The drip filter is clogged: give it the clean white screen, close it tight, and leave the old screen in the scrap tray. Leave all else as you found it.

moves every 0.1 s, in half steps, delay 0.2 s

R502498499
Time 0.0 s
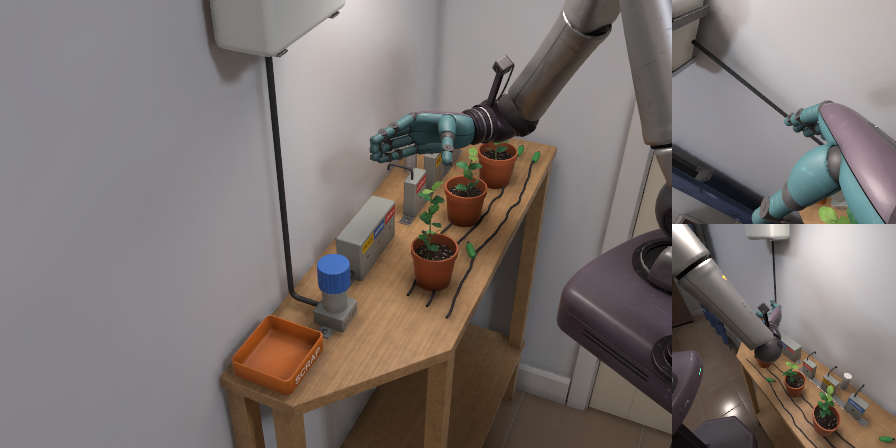C536 R523643495456502410410496544096t515488623i521606624m504606625r487607622l472604602e593571490

hold
Ri501500500r500489501l500498501
Ri502500500m501500500r500458494l502476507
Rm502500500r502436467l506446496
Rm502500500r503448447l507438468
Ri501500500r502476456l504462454
Rl502488462
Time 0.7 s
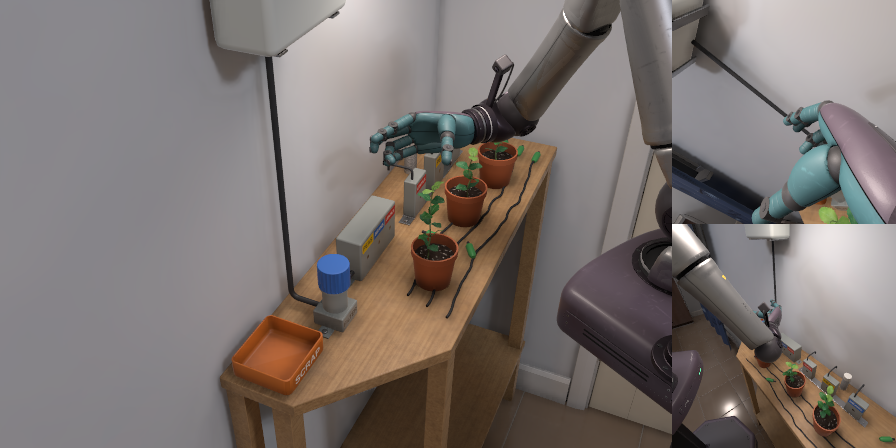C536 R523643495456502410410496544096t515488623i523605624m505606625r488551604l476564606e593571490

Rl500500484
Rt500501500i500499500m500499500r500501495l501500494
R500494500503504503500t500512501i500485501m500488500
R494488502506508506500i500485501
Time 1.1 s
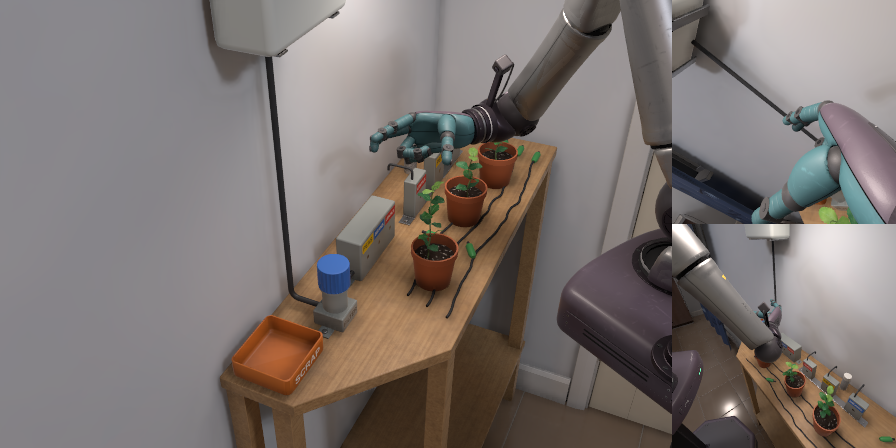C536 R523643495456502410410496544096t515488623i524605624m506606625r490540570l478538561e593571490

R487478504512514513500t500513501i500488500m500488500r500500499
R479468507516522518500t500505500m500495500
R472460511522528523500t500504500m500495500
R468456510524532524500t500505500i500498500m500498500r500500499
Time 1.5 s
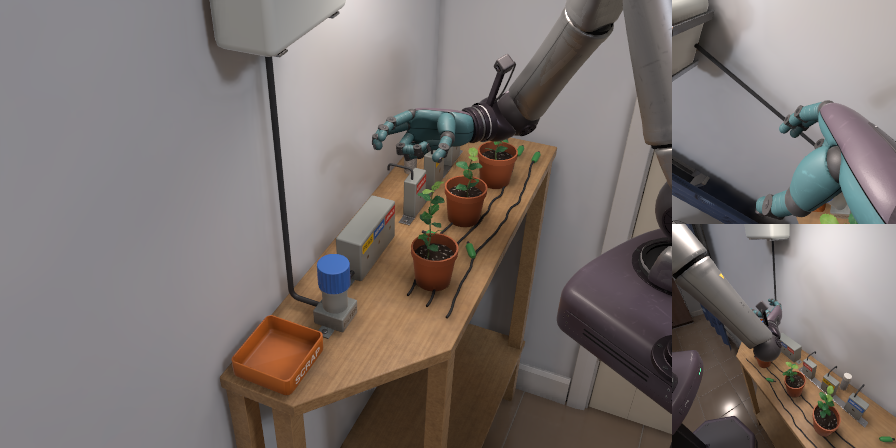C536 R521641496451504413413490548075t515501624i524590625m506593625r490540566l479539559e594570488

R465460509527532521500t500511500i500495500m500495499r500500497l500501498
R463464503530534516500t500501500i500501500m500499500r500500499l500500501
R464472499532534509500i500502500r500500501l500500501
R464482492534534500500t500495500
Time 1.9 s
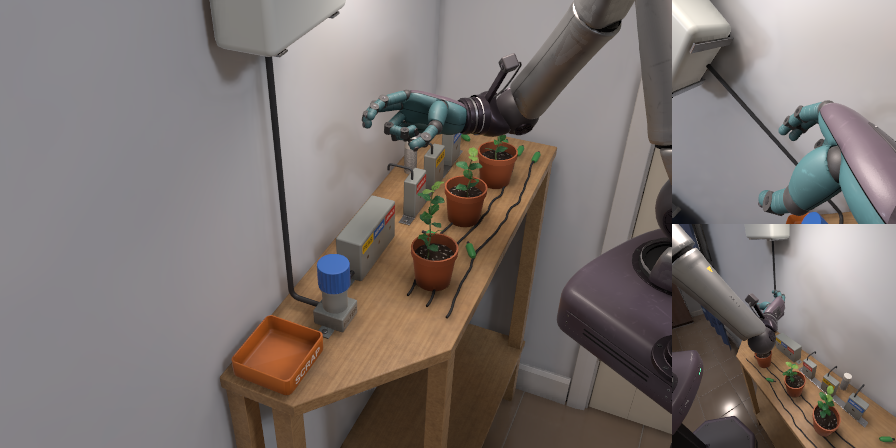C536 R515634498436509424425471560063t515509624i523586625m506589625r490540565l479539558e597567483

R466494485532530488500
R469506480529528478500
R474516477526524469500
R479526473522522464500
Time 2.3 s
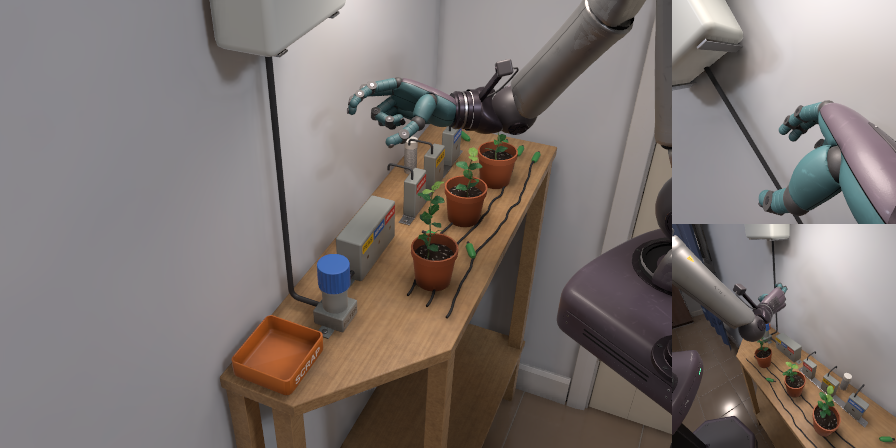C536 R508632497423523440437460566069t515505624i523589625m506589625r490540566l479539560e601563473

R482532470519518460500
R484536469516516457500
R486538469515514455500
R485538471515514455500
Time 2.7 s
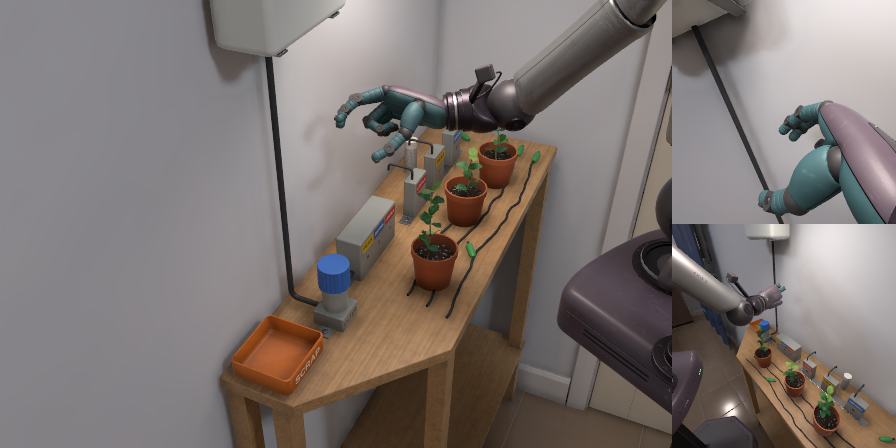C536 R503638493424546454437464569069t515505624i523589625m506589625r490540566l479539560e608560465

R485540471515514455500
R485540471513516456500
R488534474511514461500
R491526478509510470500
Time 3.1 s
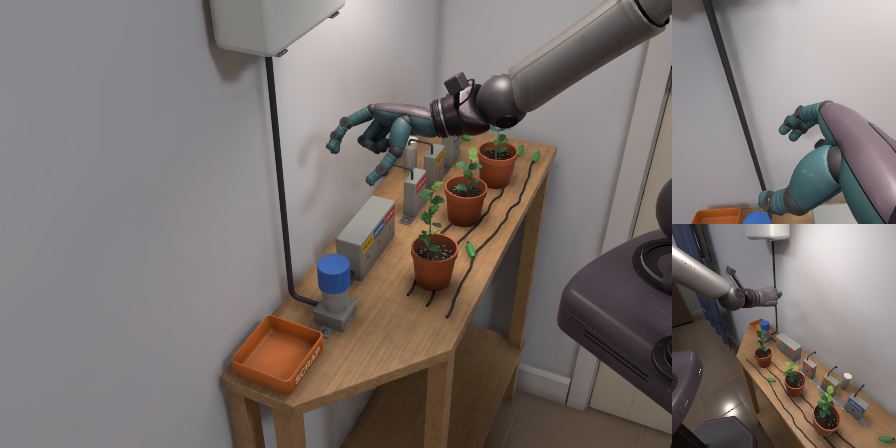C536 R500646489436568465435475572069t515505624i523589625m506589625r490540566l479539560e611560460

R495518485508506479500
R496516489505504482500
R497516490505504484500
R495516491505506484500
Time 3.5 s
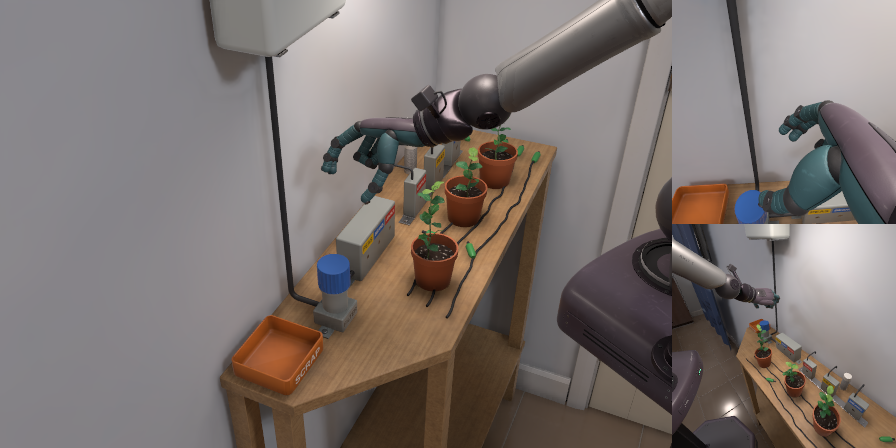C536 R499651486447580473436483575069t515505624i523589625m506589625r490540566l479539560e610560459

R496516489505506484500
R494512487505506484500
R494512487503504484500
R494512489506504486500
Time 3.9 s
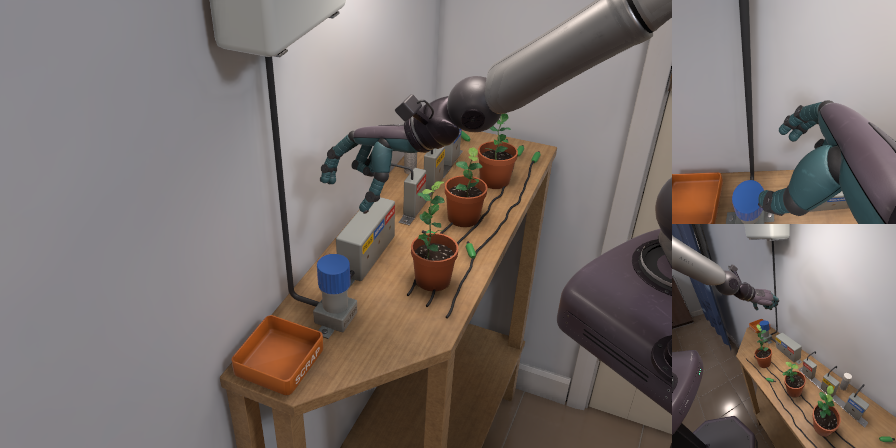C536 R498654484454586476437487576069t515505624i523589625m506589625r490540566l479539560e606560453

R495512491506504486500
R493518485506506479500
R487526479509510470500
R483536474513512462500
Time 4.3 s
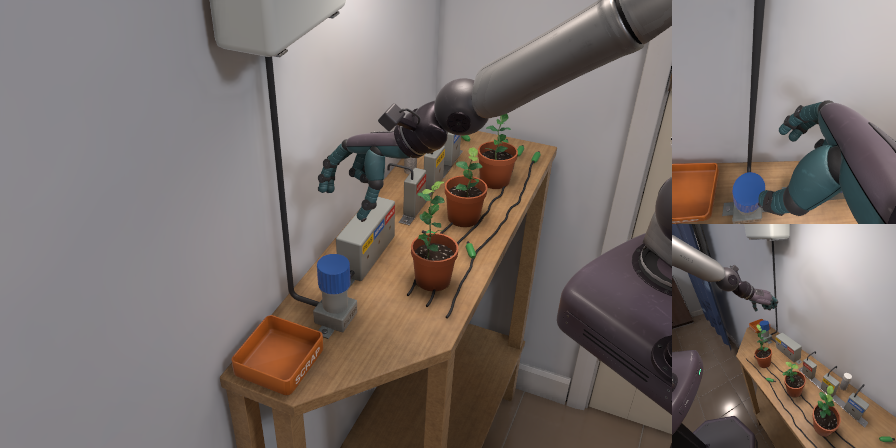C536 R497657482462590480437491577069t515505624i523589625m506589625r490540566l479539560e601562445

R480542471516514457500
R483544474515514460500
R487548479516514464500
R493546485516512472500
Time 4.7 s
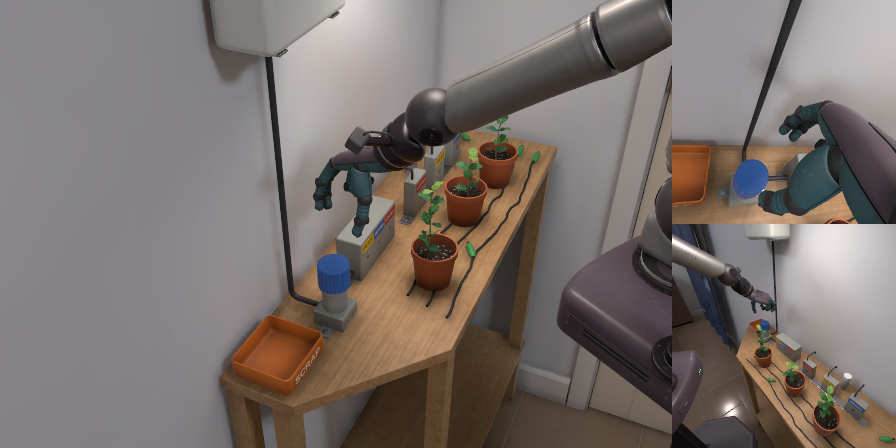C536 R495663478482598489442499581069t515505624i523589625m506589625r490540566l479539560e590568431

R497540490516508478500
R499526496512506486500
hold
R503504501
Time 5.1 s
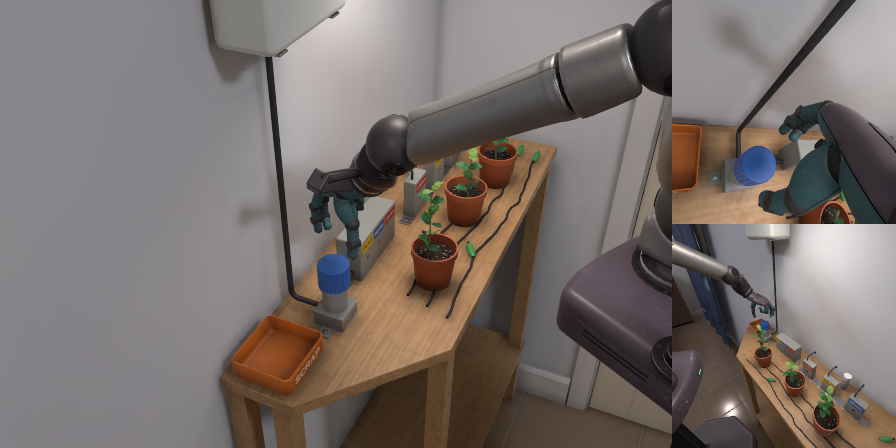C536 R494671476498600498447500585069t515505624i523589625m506589625r490540566l479539560e581576422

hold
hold
hold
hold
hold
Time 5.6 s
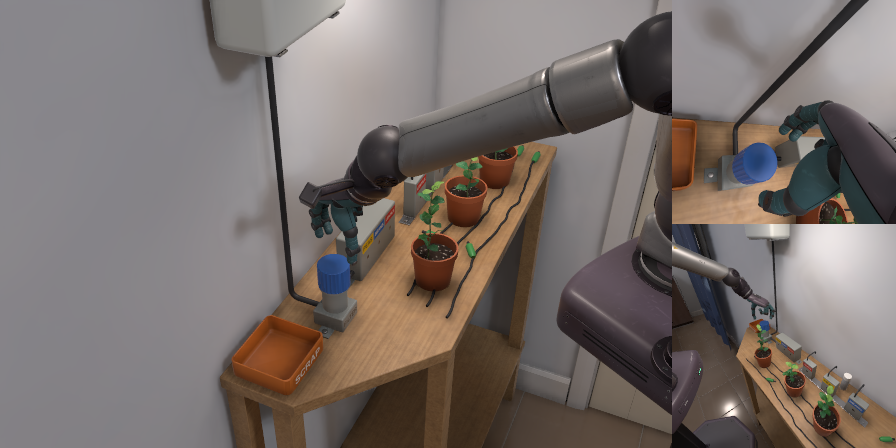C536 R494672476500600500448500586069t515505624i523589625m506589625r490540566l479539560e580577421

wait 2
R500516500t500505500i500494500m500495500
R495534497
R493552498t500505500m500495500
R493558498t500506500i500497500r500500499
R496554499t501519498i500491500m500491499r500500497l500500498
R500544500t500509500i500490500m500490500r500500499l501500500
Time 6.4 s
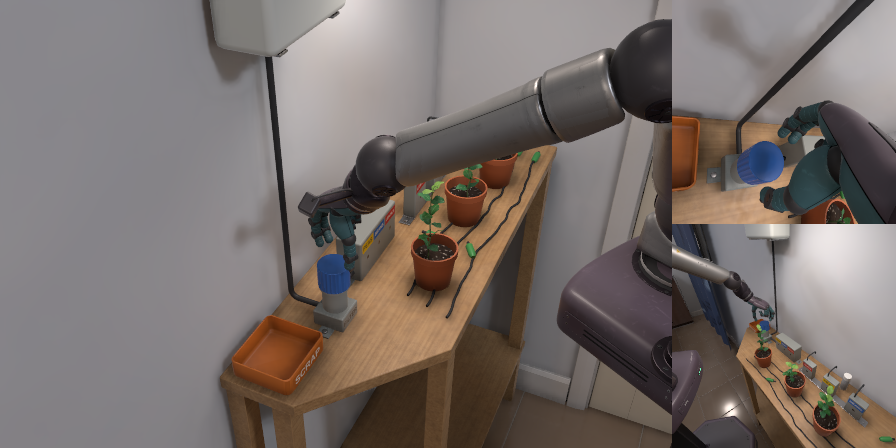C536 R493678476500600500448500586059t515510624i523583625m506584625r490540566l479539560e576580419

R500526500t500509500m500488500r500500501
R502516499t501510499i500495500m500497500r500500501
Rt503528493i499488498m500491497r500500498l500500498
R503506497t505543485i498481496m500484494r500500497
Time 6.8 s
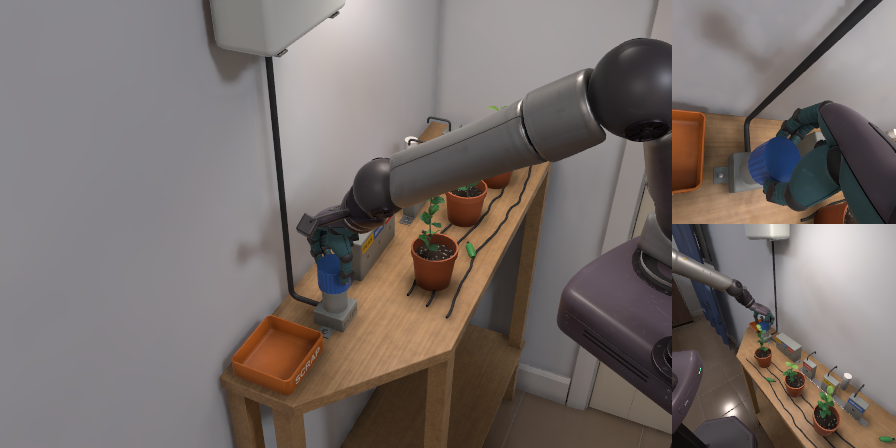C536 R492685476500600500448500586046t515517625i524578625m506577626r490540566l479539559e573583419

Rt505542484i498479495m500482494r500500497l501500497
R502504499500498500500t505543483i498476494m500480493r500500497l501501497
R502504499500490500500r500500497
R500504500500480500500m500480494r500500497l500500498
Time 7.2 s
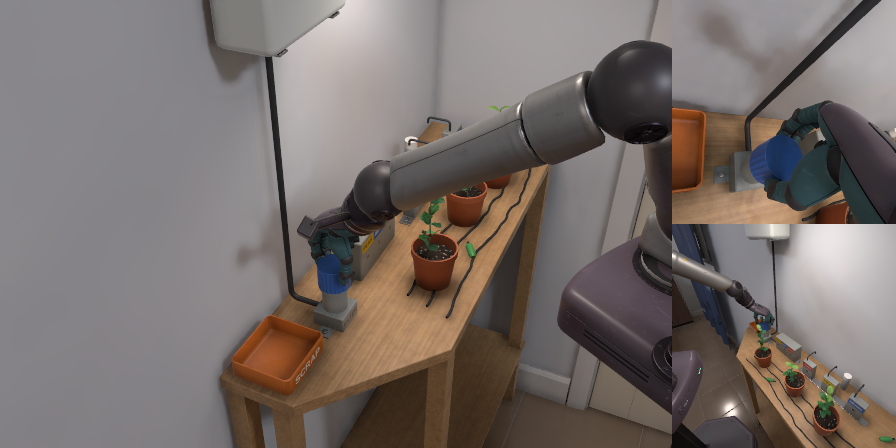C536 R492685476500600500448500586043t515520624i524578625m506577625r490540563l479539557e573583418

R500504500498464501500r500500497l500500498
R500506500497448499500
R499506498500438500500r500501497l500501498
R499506496500432500500
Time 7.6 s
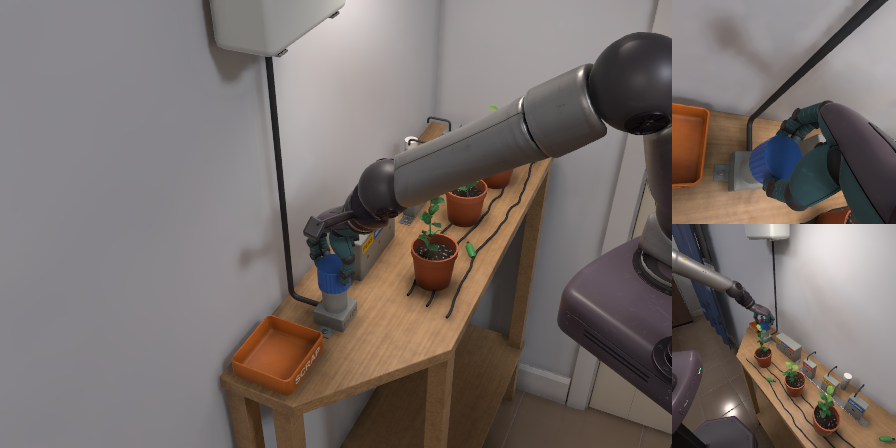C536 R492685476500600500438500579043t518520624i525578625m505576625r490540559l479540554e574579425

R501506496500430500500e512460620
R501506496500430500500t499543483r500501499l500501499
R501506496500432500500
R501506496500436500500e517486648
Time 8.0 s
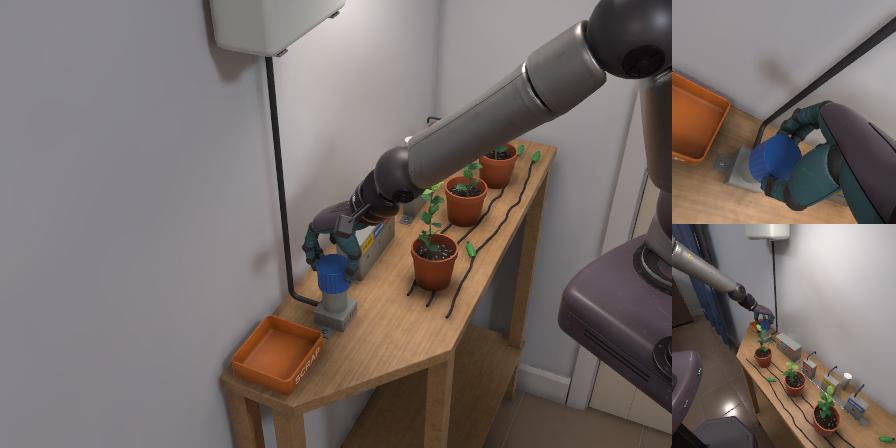C536 R492685476501600500414500550043t518519624i525578625m505576625r490541557l479541552e577571444

R501506497498440501500t505543483r499501499l500501499
R501506497498442501500e518508639
R503506497498440501500
R503506497500432500500e518530643
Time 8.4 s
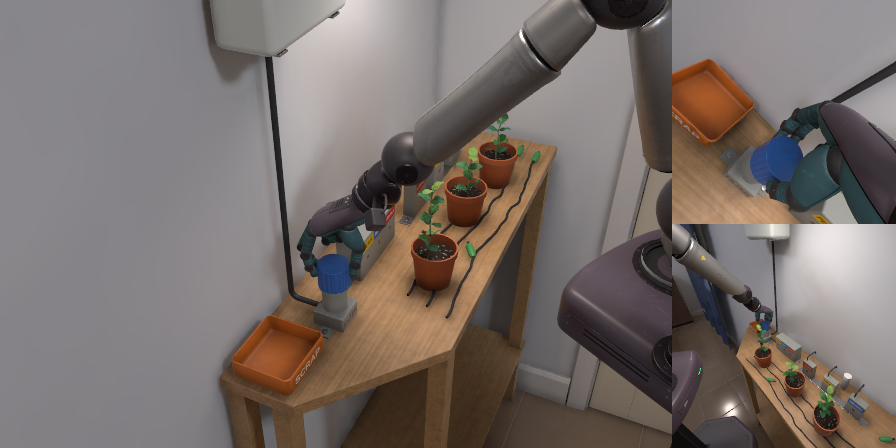C536 R492685476500600500401500516043t512519624i525577625m506577625r490542556l478542551e580570468

R503506497498424501500e517542648
R503504497498416501500t508543483i496478495r500501500
R503504495498400501500
R503504495498384501500e489594633
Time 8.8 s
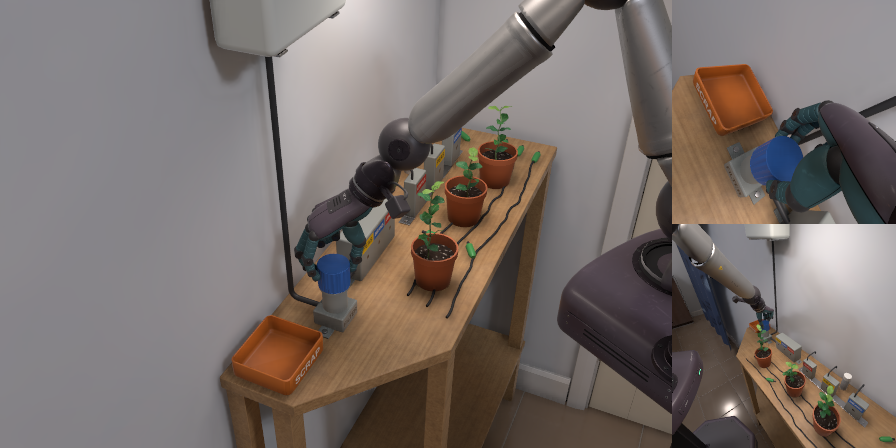C536 R492685476500600501403501477043t512519624i525577625m506577625r490542556l478542551e584575490

R503504495498378501500
R503504495498382501500
R503504495498404501500
R503504497497426499500t506536489i498482497m500485496
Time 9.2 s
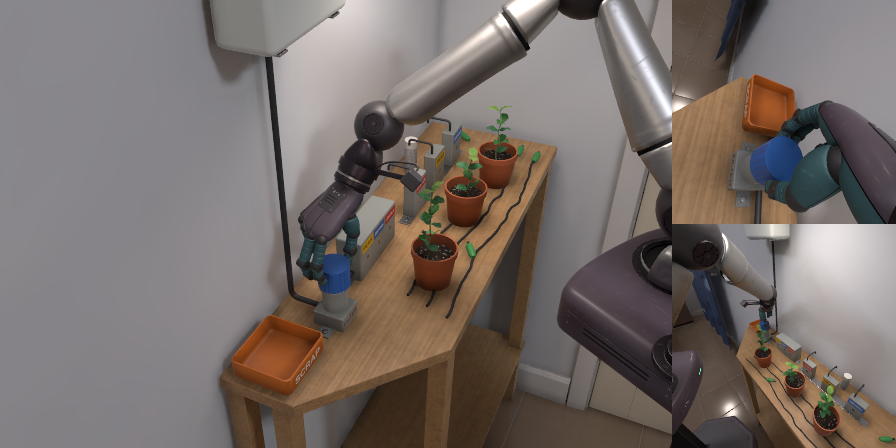C536 R492685476500600501436500423043t514518624i523577625m506576625r490543556l478542551e581589509

R505504494499454498500t502515498i499493499m500494499
Rt499499500i500501500m500501500
R505504494500504500500t498497500i500503500m500503500
R505504496500530500500t499497499i500505500m500506500
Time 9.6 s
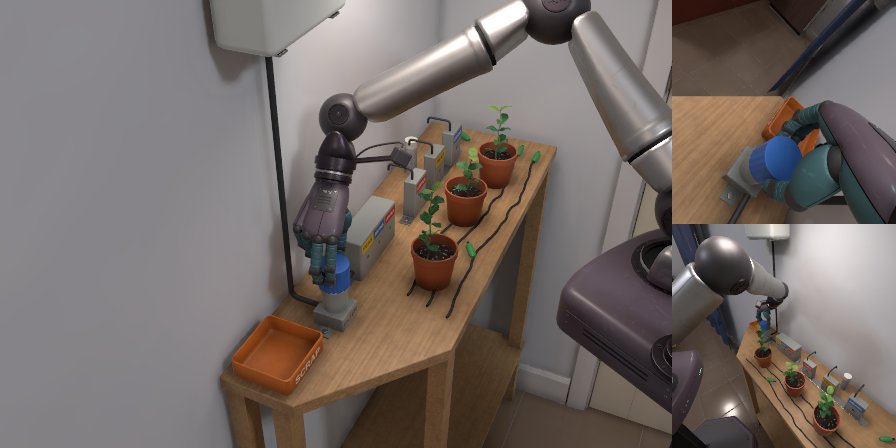C536 R491685476500600500471500404045t516517624i523577625m505576625r490543556l478542551e576597513

R504502499500560500500t500492499i500509500m501510500r500500503l500499501
R504500499500586500500i500504500m501505500r500499504l501497503
R504498499500610500500t501496500r500498507l501498506
R504498499500624500500t501501500i501499500r500499504l501499504
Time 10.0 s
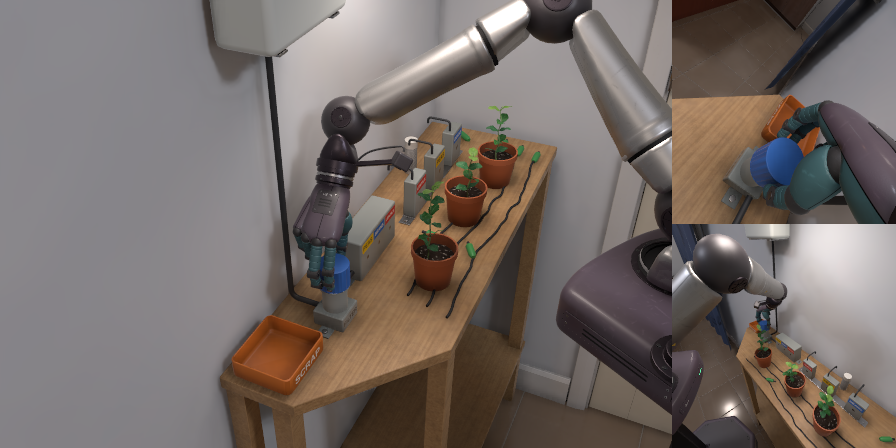C536 R492685476501600500453501412059t514510624i523584625m506584625r490543557l478542551e580591510

R504498501501618502500t501503501r500500503l500500502
R503498501501602502500r500500502l500500502
R503496501501586502500r500500502
R503496501503576501500
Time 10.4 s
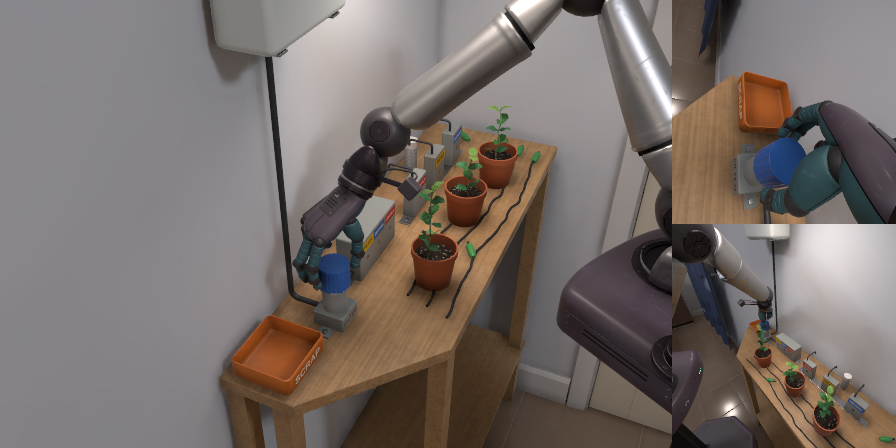C536 R492686475501600500408501462060t515509624i524584625m506584625r490542563l478540556e583576492

R502496499503568501500r500500501l500500502e480468355
R502496499503560501500r500499501
R500496500503556501500
R502496499502556499500r500499501l501500501e479502360
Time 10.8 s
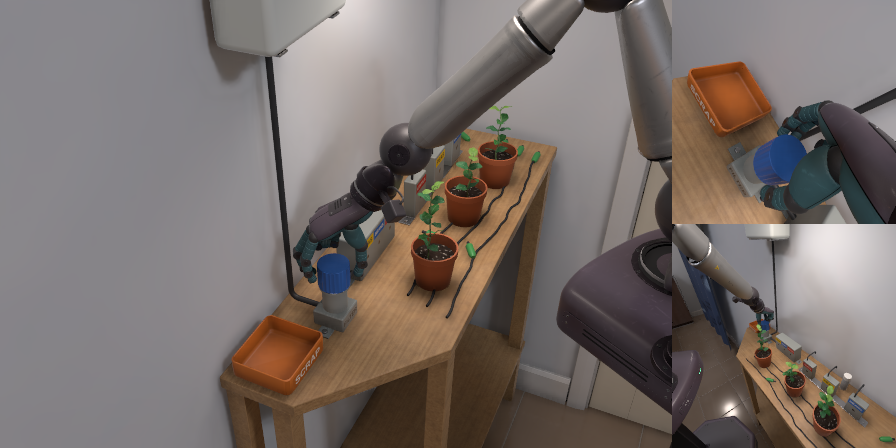C536 R492686476501600499400501506059t515510624i524584625m506584625r490541565l478540558e580570469

R501496497502558499500
R502496499502564499500
R500496500503568501500e481536353
R500496500503572501500
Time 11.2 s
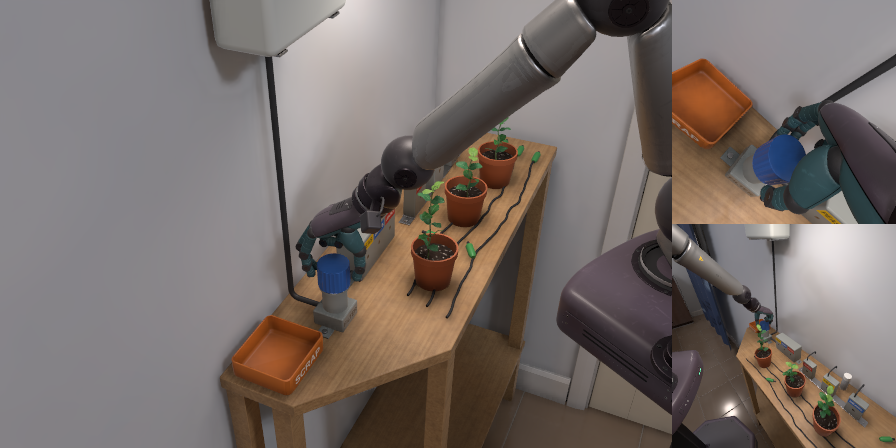C536 R492686476501600499408501539059t515510624i524584625m506584625r490540566l479539560e577571446

R502498499502584499500
R502498499502606499500e469584361
R501498497502620499500
R501498497502622499500
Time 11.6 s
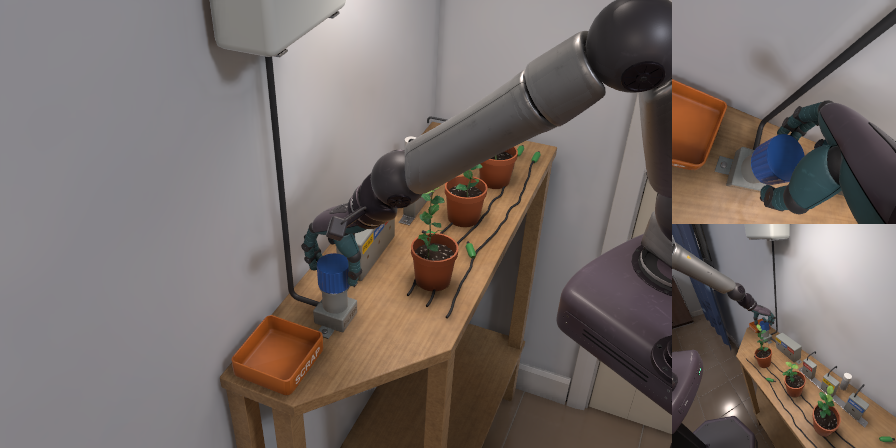C536 R492685476500600499434501575059t515510624i524584625m506584625r490540566l479539560e573580422

R502500499502606499500t500505500i500495500m500490501
R502500499502584499500
Ri500495500m500495500
R504502499499506498500t500504500i500495500m500501499
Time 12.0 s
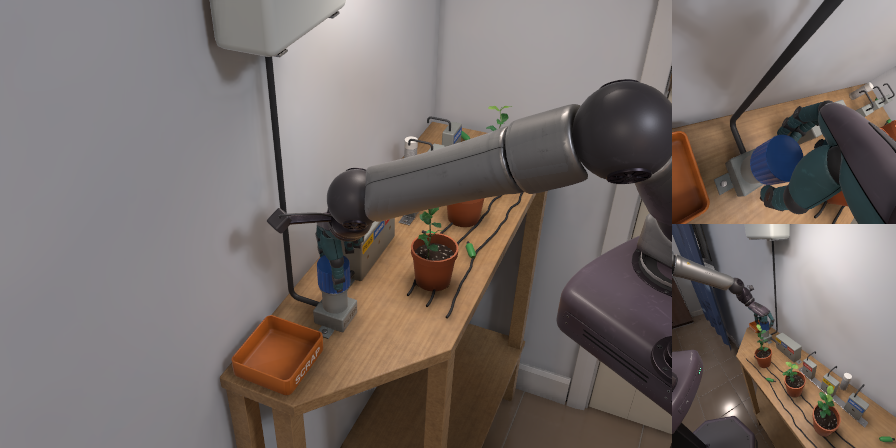C536 R492685476500600500495500600053t515512625i524581625m506580626r490540566l479539560e565595410

R504502499497462499500t500504500i500495500
R504500499497424499500i499500500
R504500499500398500500t500507499i499496500m500495500
R504500499500378500500t501524495i499487498m499487497r500500498l500500498
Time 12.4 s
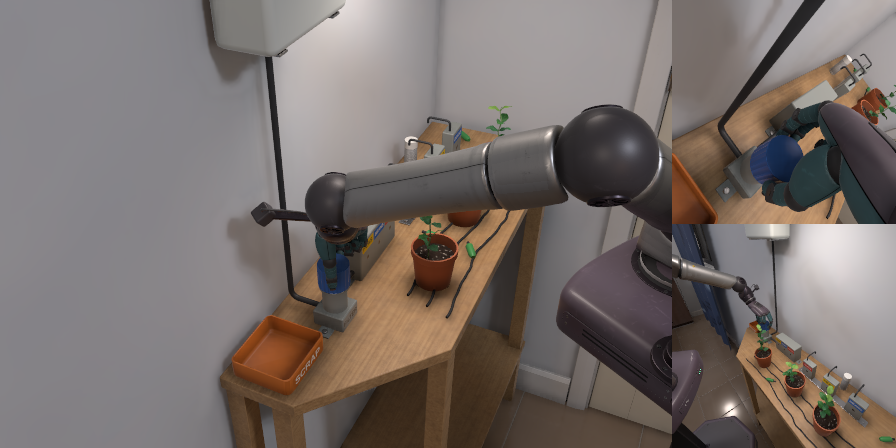C536 R492685476500600500497500600048t516516625i524578625m507580625r490540566l479539560e567592411

R504500501500378500500t503538487i498478495m499480494r500500497
R504500499500392500500t503541485i498477494m499479493l501500497
R502500499501410502500i498476494m500479493r500500497
R501500497499422503500t502538487i498477495m500480494r500500497l501501498e520452636
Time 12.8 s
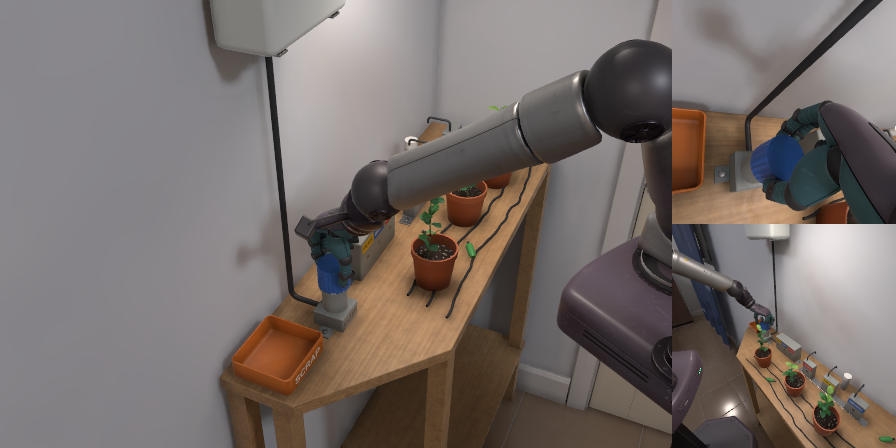C536 R492685476501600500435501576044t516519624i523578625m506577625r490540564l479540558e574577428

R501500497499428503500t502534489i499480496m500482495l500500498
R501500497498434501500t502529492i499483497m500484496r500500497l500500498
R501500497500438500500t502524494i499486498m500487497l500500498e519486641
R501500497500442500500t501519496i499489499m500489498r500501497l500501498
